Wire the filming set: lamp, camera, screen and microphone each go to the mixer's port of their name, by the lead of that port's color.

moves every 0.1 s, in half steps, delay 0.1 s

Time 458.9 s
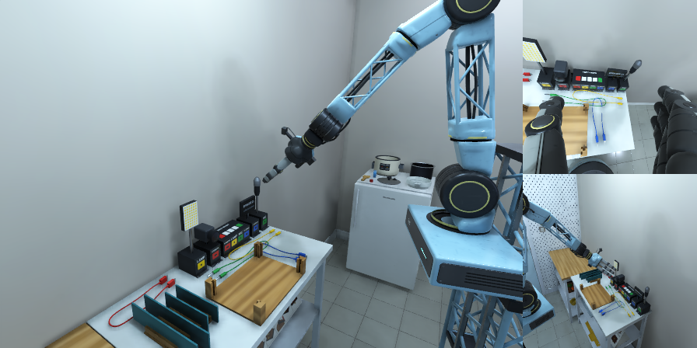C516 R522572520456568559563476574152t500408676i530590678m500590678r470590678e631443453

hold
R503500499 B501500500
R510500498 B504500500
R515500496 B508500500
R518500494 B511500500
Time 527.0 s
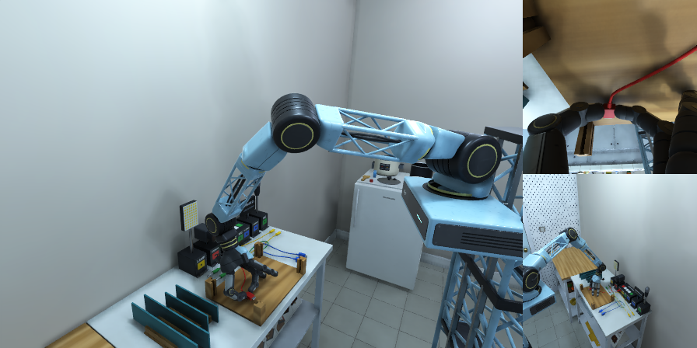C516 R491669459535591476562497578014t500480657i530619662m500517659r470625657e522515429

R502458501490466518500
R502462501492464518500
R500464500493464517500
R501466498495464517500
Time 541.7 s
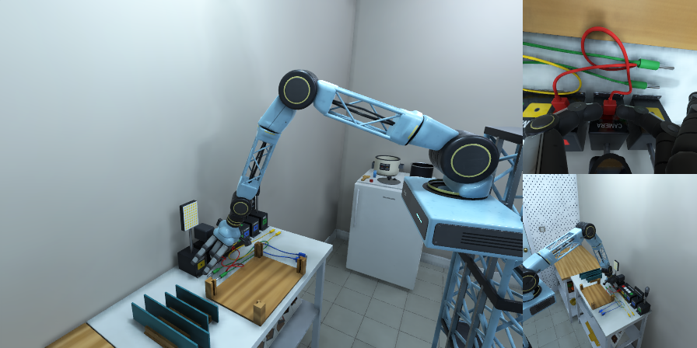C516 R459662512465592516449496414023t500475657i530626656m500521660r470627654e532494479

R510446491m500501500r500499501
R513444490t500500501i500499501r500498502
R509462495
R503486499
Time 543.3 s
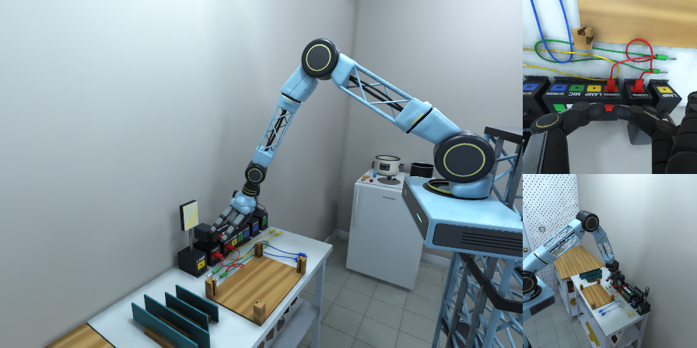C516 R479641531470595512445493417007t500483658i530625657m500513660r470625657e555474505

R569508584492504492500t500505497i500495504m500490495r500494505
R569510582492504494500t500502500i500499500m500500501r500500501
R569510582492504494500t500504498i500498502m500496498r500498502
R571510583492506492500t500500501i500503498m500505502r500503497
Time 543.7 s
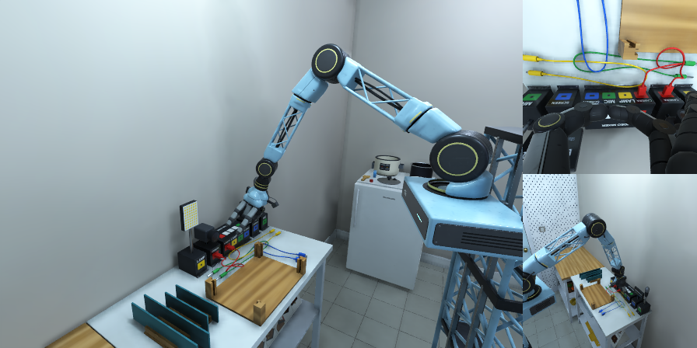C516 R494643548475597508442492419000t500486657i530622659m500508658r470622659e569477524

R569508582492506492500
R570510580492504492500i500501499r500502498e564520564
R570512580492504494500e562524559
R566520580493504495500e558532558
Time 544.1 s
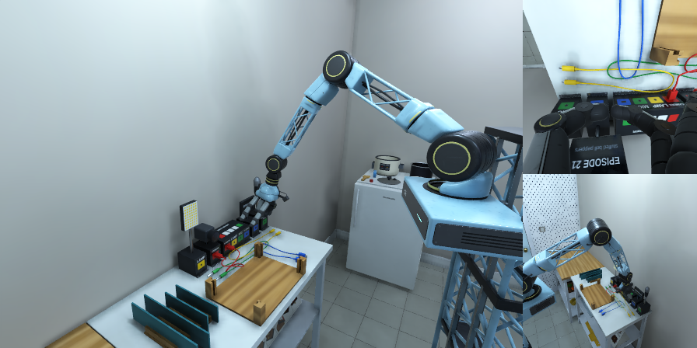C516 R509645566481598503439491421002t500486657i530624658m500512659r470624657e582481538

R562534574494504493500i500502498
R545556552496504494500
R525572528497504497500
R509570510499502497500
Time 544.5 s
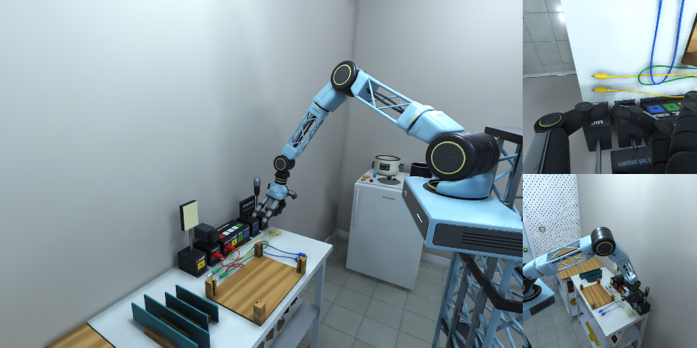C516 R520654579485599499437490423003t500486658i530622659m500512659r470625656e588492548

R501556503
R500532500500500500500
hold
hold
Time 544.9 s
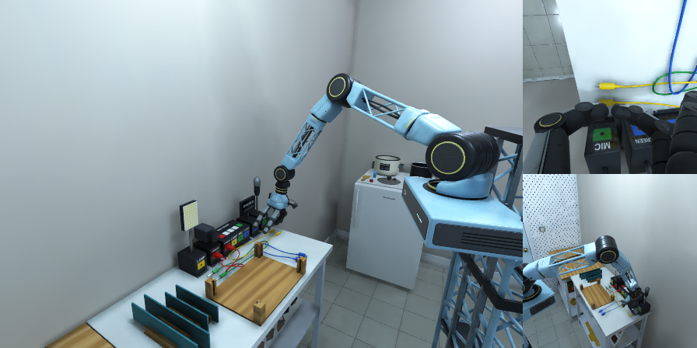C516 R521664580486599498436489424003t500486658i530622659m500512659r470625656e587498550

hold
R500516500
R499530502500502500500
R502536501
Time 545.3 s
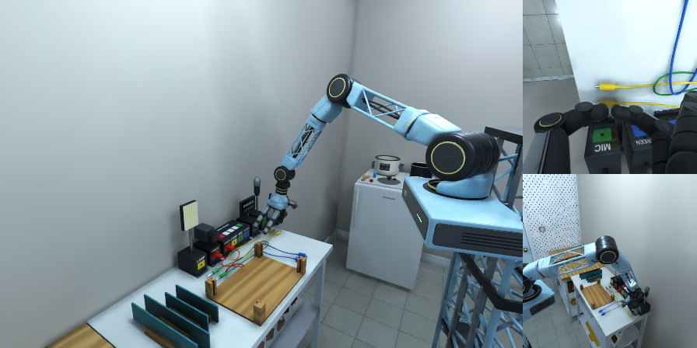C516 R521666580486599499436490424003t500486658i530622659m500512659r470625656e586501550

R500530500
R501524498
R500520500
hold
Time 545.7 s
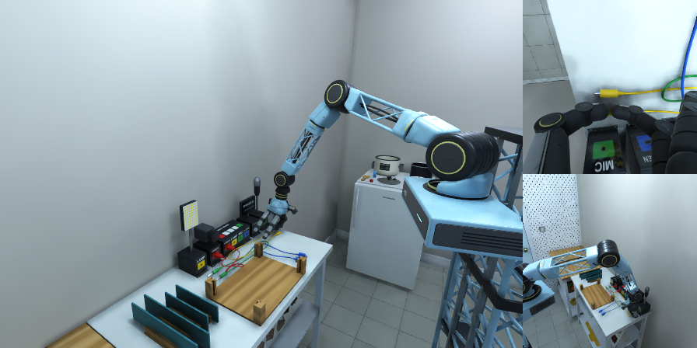C516 R521672580486599499436489424003t500486658i530622659m500512659r470625656e584505551

R500502500
hold
hold
hold
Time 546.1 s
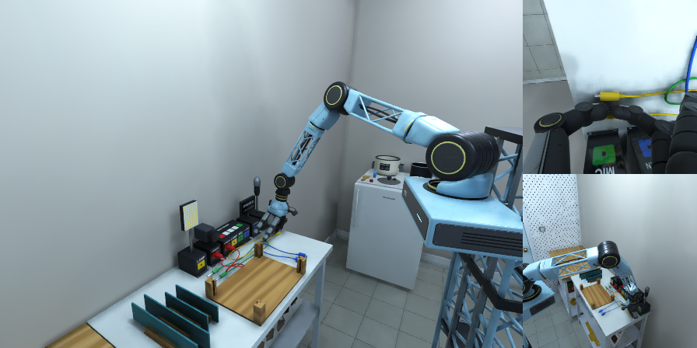C516 R521673580485599499436490424003t500486658i530622659m500512659r470625656e584505551

R500502500
R500506500
R500508500
R498508499
R500506500
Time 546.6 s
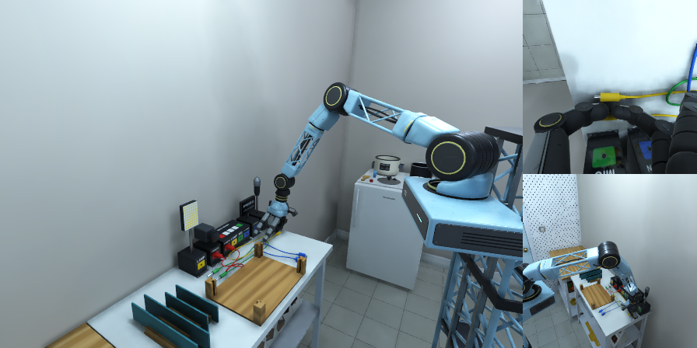C516 R521674580485599499436490424003t500486658i530622659m500512659r470625656e584507552

R500506500
R500506500
R501508498
R501508498
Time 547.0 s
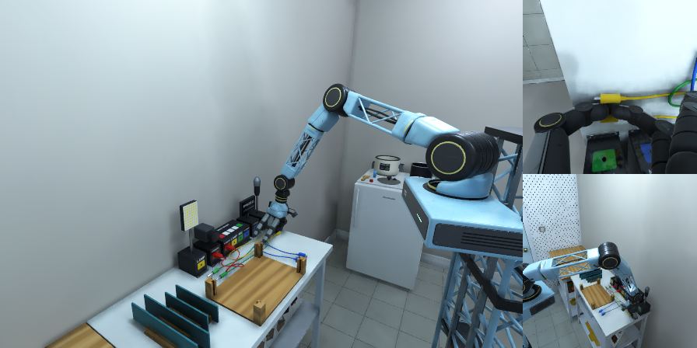C516 R521675580485599499436490424003t500486657i530622659m500512659r470625656e584508552

R500500500
Rt500499502
hold
R501500498
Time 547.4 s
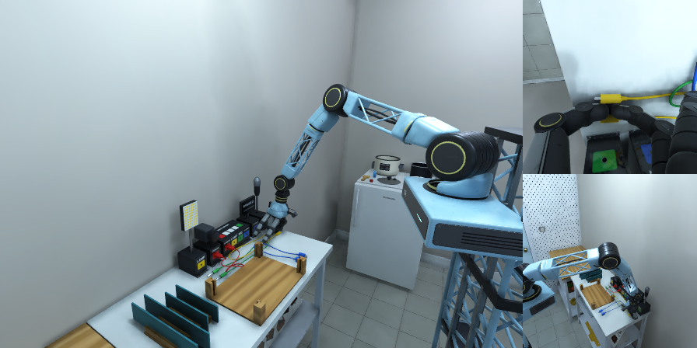C516 R521675580486599499436490424003t500486658i530622659m500512659r470625656e584508552

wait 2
R502498496t500499501
R502494494
R509494489
R517496486
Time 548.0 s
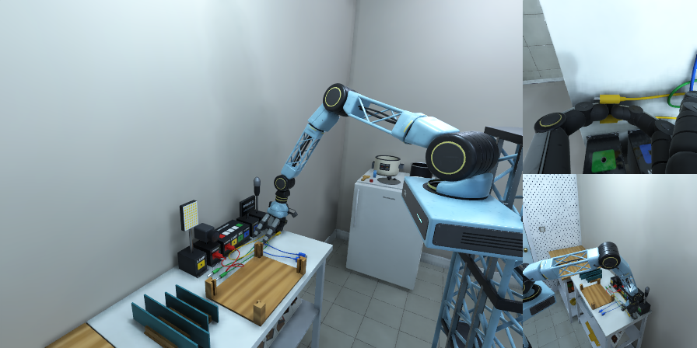C516 R521675579485599499436490424003t500485658i530622659m500512659r470625656e584506551

R520500483t500500499
R520500485
R517500486
R518500484
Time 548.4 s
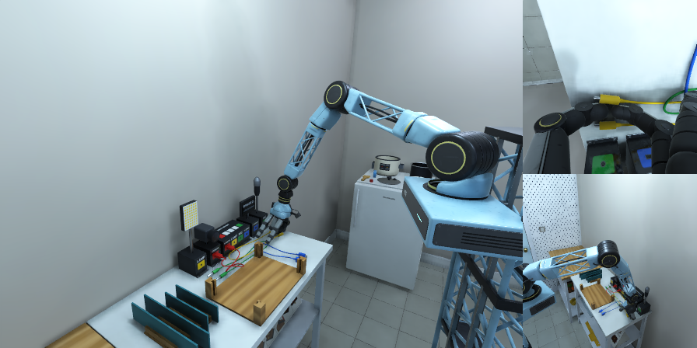C516 R525674576485599499436490424003t500486658i530622659m500512659r470625656e585504551

R518500484
R518500484
R517500486m500500501
R518500484
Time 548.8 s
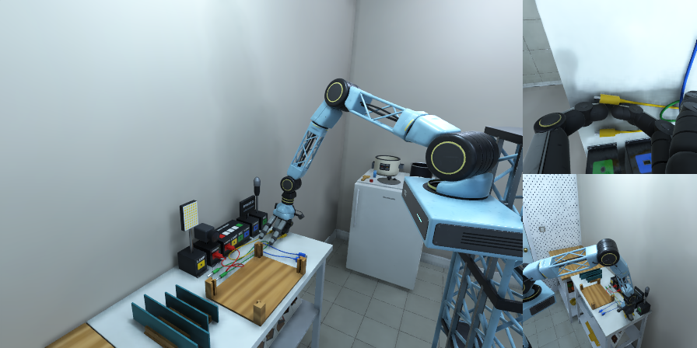C516 R529674573485599499436490424003t500486658i530622659m500512659r470625656e585502550

R518500484
R517500486
R507496494
R498490504
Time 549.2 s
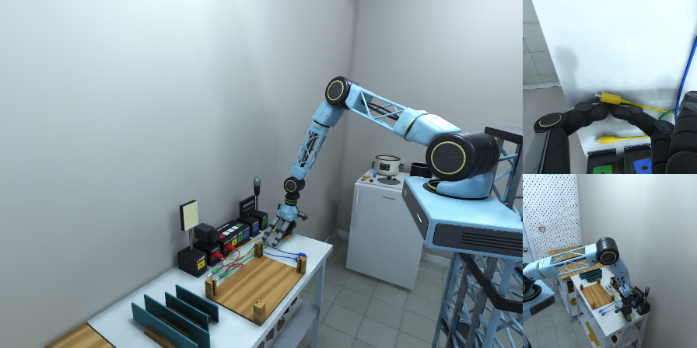C516 R533674570485599499436490424003t500486658i530622659m500512660r470625656e585500550

R496480505
R497474501
R499480497
hold
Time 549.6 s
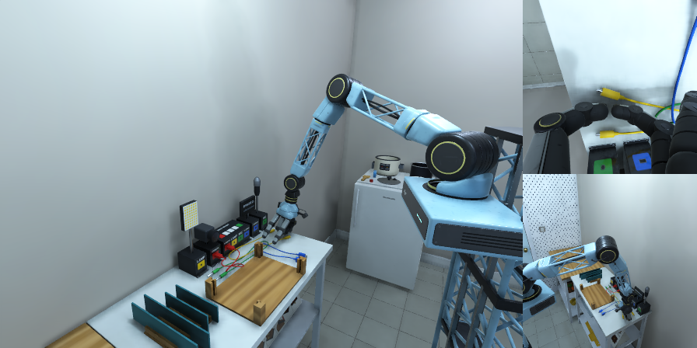C516 R532671570485599499436490424003t500486658i530622659m500512660r470625656e586497549

R500500500
hold
R501498498t500498501m500502500
R505488493501508498500t500495501m500505500
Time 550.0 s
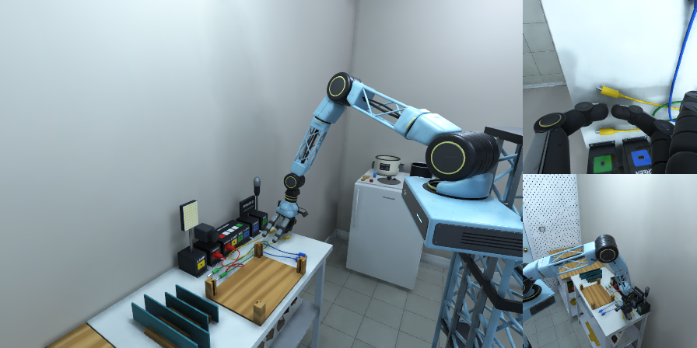C516 R532670570485599499436490424003t500486658i530622659m500512660r470625656e587496549

R509478489502516496500t500491500m500509499
R507480490501526492500m500508500
R502490494502534490500m500505500
R499498497502538490500
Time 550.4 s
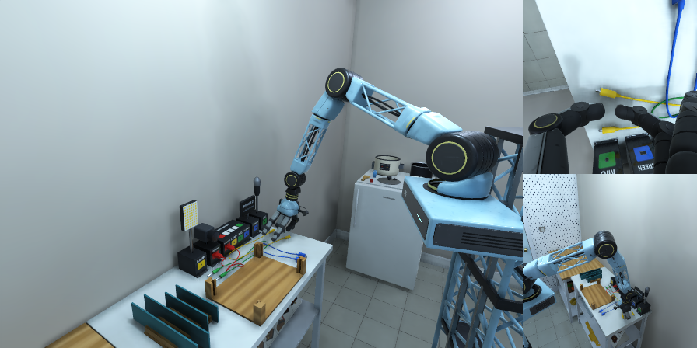C516 R534666569489599501425493434019t500478658i530622659m500520660r470625656e580491542

R499500497502538490500
R499498497504536491500
R499498497506536492500
R499498497507538490500
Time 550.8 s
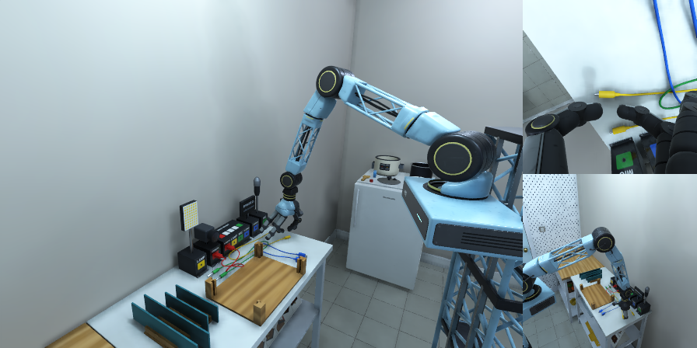C516 R533666568496600506410499457021t500477657i530622659m500521660r470625656e568490533

R501498498507538490500
R499500497506538492500
R499500497508536492500
R499500497509536493500
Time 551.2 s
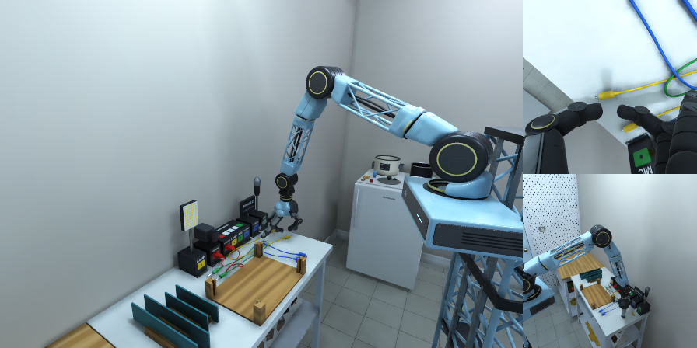C516 R534666568504599510401506484021t500477658i530622659m500521660r470625656e557491523

R497498497509536493500
R499498497509538493500
R501500498511538494500
R501502498511536494500
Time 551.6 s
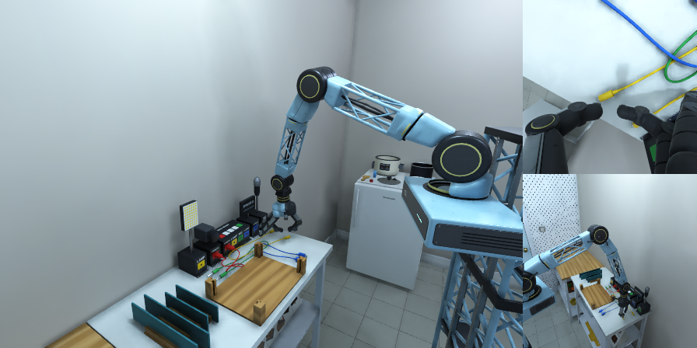C516 R533666568511598514401510509021t500477658i530622659m500521660r470625656e550493515

R499500497511536494500
R499498497513536495500
R499500497515536496500
R499500497515534496500
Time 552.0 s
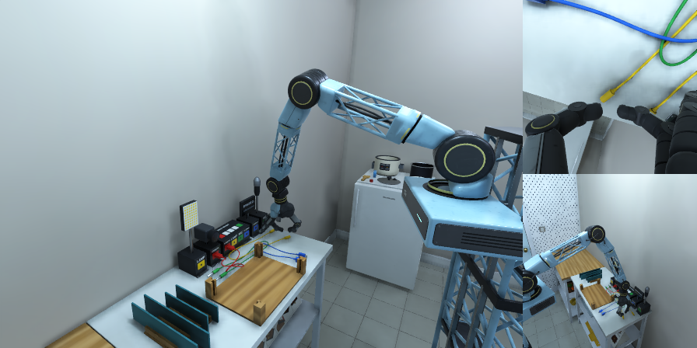C516 R534666568520596519409511539021t500477658i530622659m500521660r470625656e539498501

R499500497515534496500
R501500498515536496500
R499500497516536498500
R499500497518534499500e464538437
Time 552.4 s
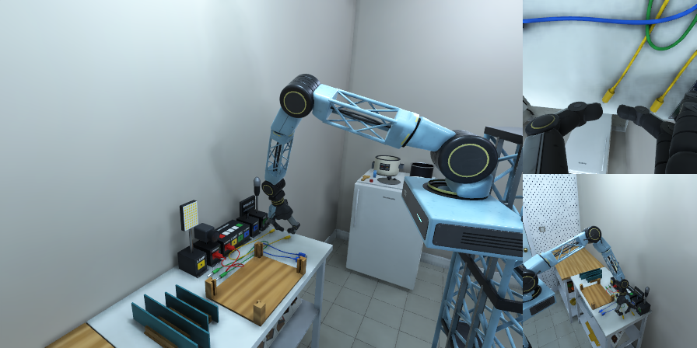C516 R534665568527593523423507563021t500477658i530622659m500521660r470625656e532504489

R501500498519534497500
R500500496519534497500
R499500497518532499500
R504506495513524499500
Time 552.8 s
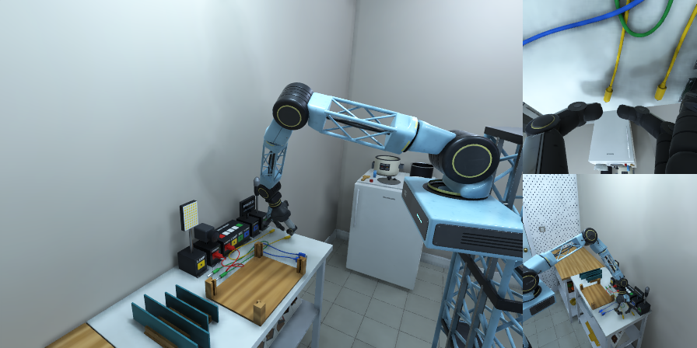C516 R534665567534590527441498581021t500477658i530622659m500521660r470625656e525513477

R507512494510514498500
R504510495505506498500
R501502498
hold
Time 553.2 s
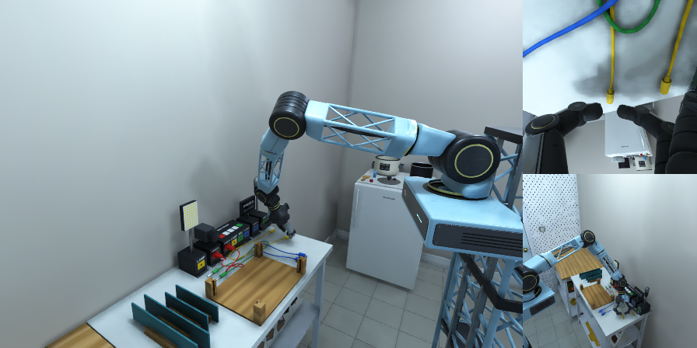C516 R534667566538588529449493586021t500477658i530622659m500521660r470625656e524517473

R503502499500500500500
R500502500
R500504500
R501508503
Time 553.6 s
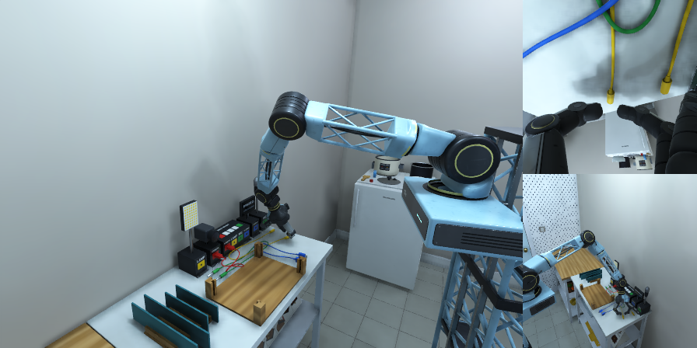C516 R534667566538588529449493586021t500477658i530622659m500521660r470625656e524517473

R501510503
R499510502
R500510500
R500510500
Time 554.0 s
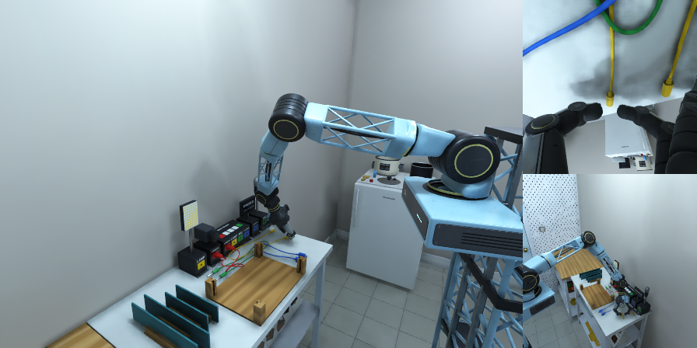C516 R535669567538588529449494586021t500477658i530622659m500521660r470625656e523519474

R499510502499498502500
R499510502
R500510500
R501510498
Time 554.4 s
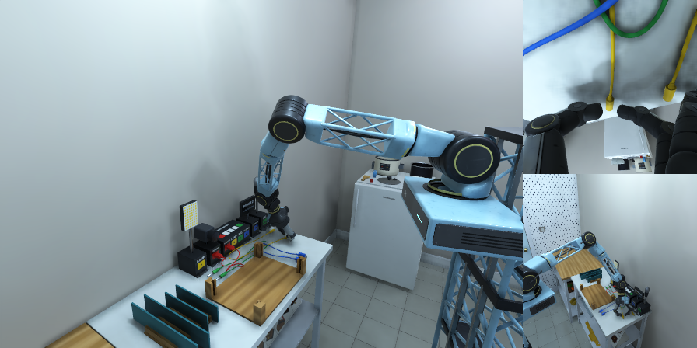C516 R535671567537588529449493586021t500477658i530622659m500521660r470625656e523520475

R500510500
R500510500
R500508500
R501506498
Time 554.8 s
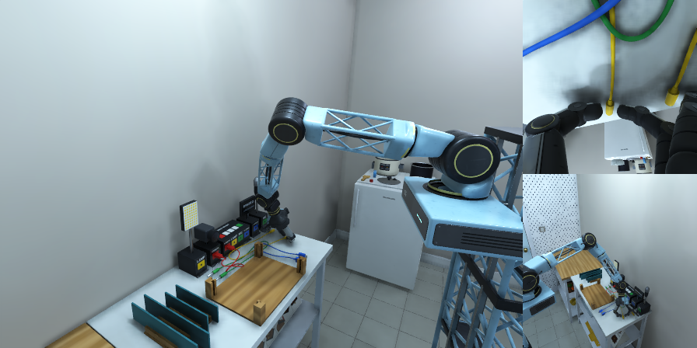C516 R534673567537588529449493586021t500477658i530622659m500521660r470625656e523522476

R501506498
R500506500
R500508500
R500500500i500503497
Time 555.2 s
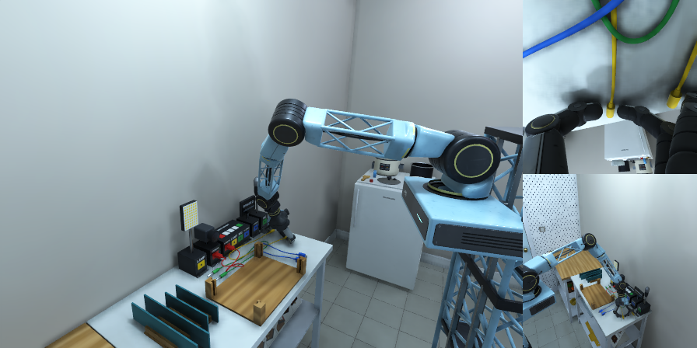C516 R535674567537588529449493586021t500477657i530623658m500521660r470625656e523522476

Rt500499501
Ri500503497
hold
Ri500503496
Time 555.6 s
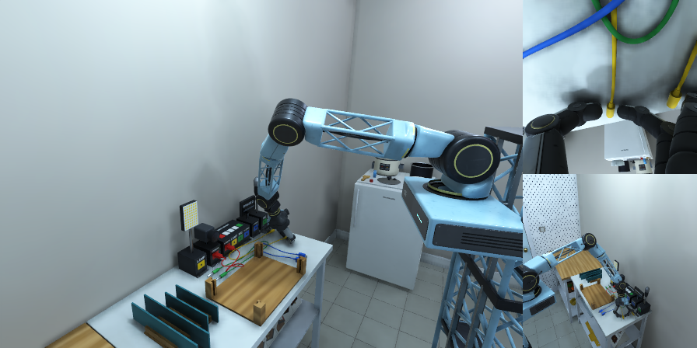C516 R534674567537588529449493586022t500476658i530624658m500521660r470625656e523522476

Ri500503496
Rt500503500i500502498m500497500
R500502500t500505500i500502498m500495500
Rm500495500
Rt500504500m500495500
R502504501t500503500i500501499m500495500
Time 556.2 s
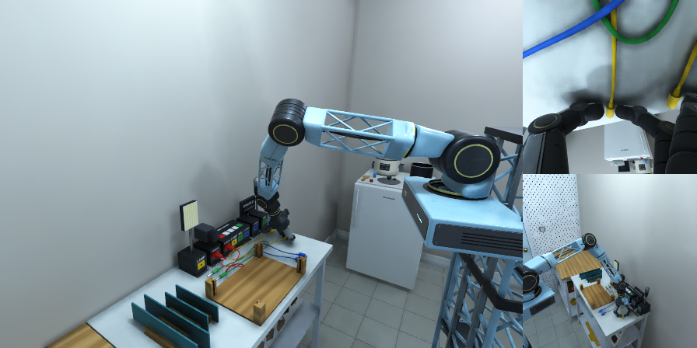C516 R534674567537588529449493586013t500480657i530623658m500517660r470625656e523522475

Rt500503500m500495500
Rt500503501m500501500
Rt500500499m500497499
Rt500504497i500499501m500490494r500495504
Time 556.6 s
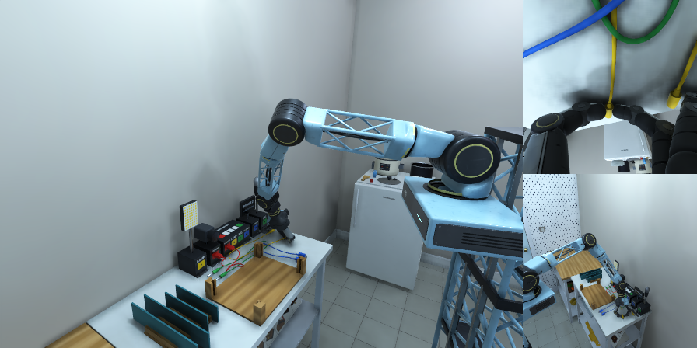C516 R535674567536588529449493586009t500483658i530623658m500515660r470625656e523522476

Rt500507495i500495504m500483490r500493506
Rt500509494i500491508m500482489r500493506
R500500500t500514492i500489509m500476484r500492506
R500494500t500519488i500489509m500470478r500492506
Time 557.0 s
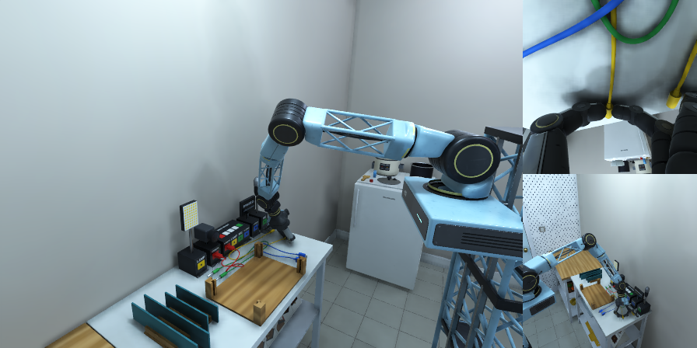C516 R534674567536588530449492585007t500482657i530621660m500512659r470618662e523522475

R503486499t500519487m500469476r500492505
R503474499t500522486i500490507m500467475r500492505
R503462499r500492505
R503448499t500520488i500496502m500470479r500492505
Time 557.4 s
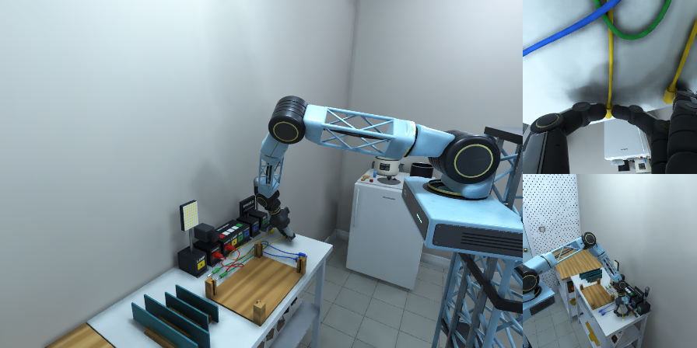C516 R535670567536588529449493586006t500483658i530609670m500512660r470608669e524518475

R502436496t500516490i500498501m500474482r500492505
R498428495499498497500t500513492m500478486r500491504
R493420491499492497500t500510494i500503498m500482489r500491504
R487410486501482498500t500511493i500506496m500481488r500492504
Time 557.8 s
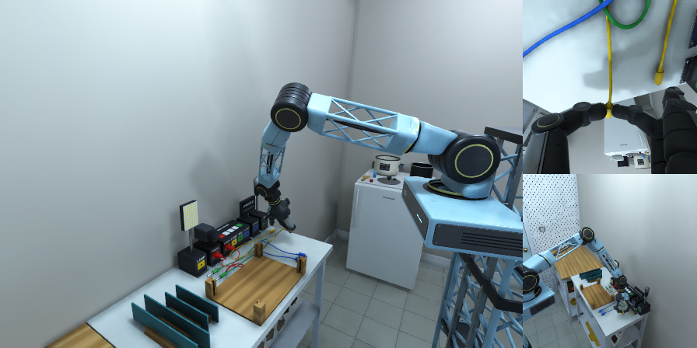C516 R534656566537588529448494585006t500483658i530600675m500512661r470598674e526505471

R484402482503474497500t500510494i500507496m500482489r500496502
R481398479503468497500t500511493m500481488r500499501
R477398477502464496500i500507496
R473398482502462496500t500514492m500478485
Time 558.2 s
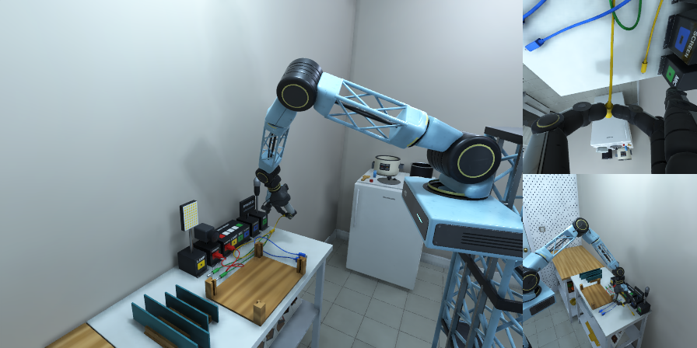C516 R531636562531587538431493572006t500483658i530605672m500512661r470593677e532486460

R469396487502462494500t500516490m500474482r500501499
R459394489502462494500t500518488m500472479
R449392491503462497500t500520487m500469476
R445390496503464497500t500521485m500466473e546432463
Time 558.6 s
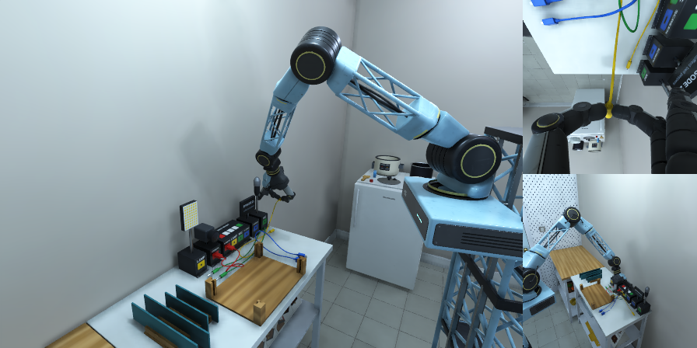C516 R523613559521586546414494550006t500483658i530606672m500512661r470594676e541469451

R442390497503466497500e548438470
R442390497502470496500e551440478
R452386499503472499500
R462384501502472501500
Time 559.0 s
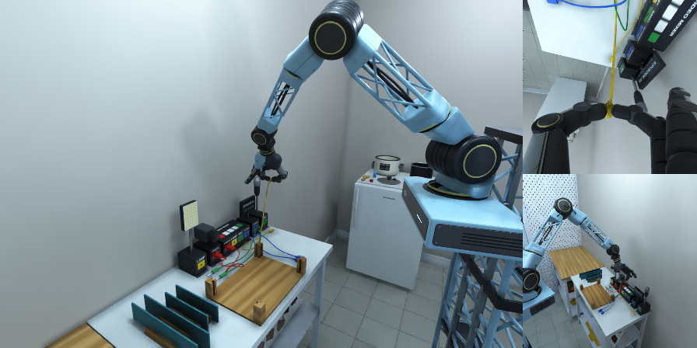C516 R510590558511585551404495528006t500483658i530606672m500512661r470595676e553456446

R475382502504472502500
R483380504504470502500
R489378504506466502500
R495376507505462504500
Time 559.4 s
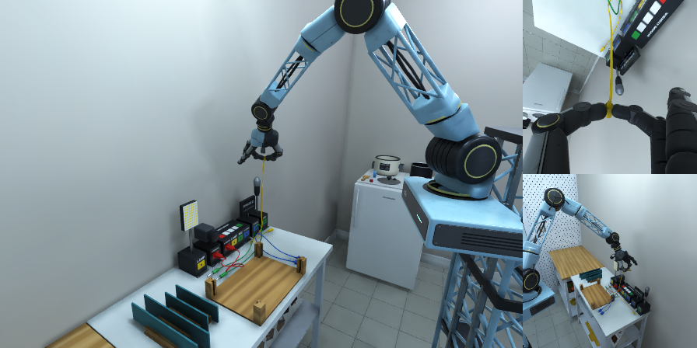C516 R505565559498584554400494506006t500483658i530606672m500512661r470595676e570440447

R502380512505460504500e606432517
R509384515503460503500e606440522
R514388517504460502500e612446528
R518386519506460502500
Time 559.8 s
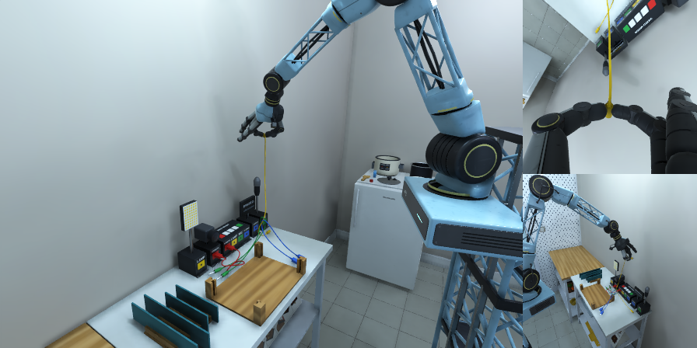C516 R505540561480582553403492476006t500483658i530606672m500512661r470595676e594427452

R522384520505460504500
R518384514505460504500
R515386511505460504500
R511386505503460503500
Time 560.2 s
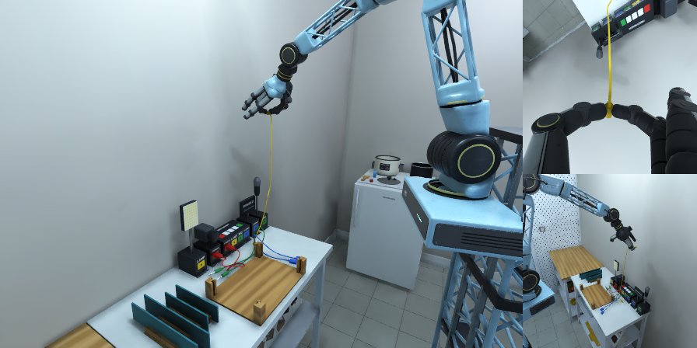C516 R509516564463580548415491449006t500483658i530606672m500512661r470595676e616420457

R511386500503462503500
R507390499503464503500
R505400498503468503500
R503424497501478503500
